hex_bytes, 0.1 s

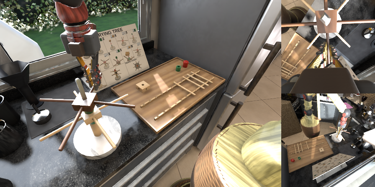R -172 311 409, 0 100 1, -99 0 11, 9. Camera 536, -1 67 75, 100 1 0

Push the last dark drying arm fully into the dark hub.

8027F98008067FE7FBD5D
